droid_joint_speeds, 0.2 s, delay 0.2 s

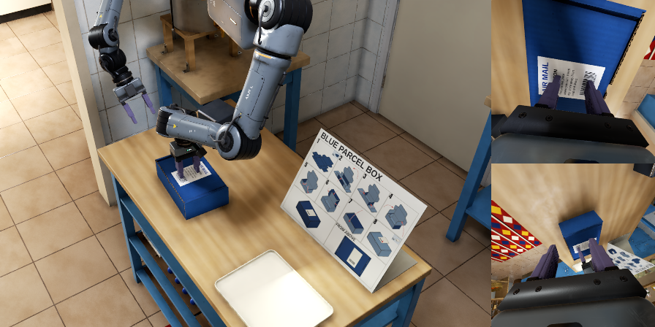R joints 66 60 -111 105 -43 11 40, 300 -228 199, -24 49 -84, -97 -4 25, 60. L joints 24 12 -77 85 -71 -62 57, 230 -10 91, 0 0 -100, 100 4 0, 47. Torso joints 671. Base. Camera 659 1280 1282, -34 -68 -65, -89 45 0

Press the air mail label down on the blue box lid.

[0.00, 0.00, 0.00, 0.01, 0.00, 0.00, 0.00, 0.37, 0.00, -0.07, 0.13, -0.15, -0.21, 0.14, 0.01, 0.50, -0.002, 0.000, 0.000, 0.00]
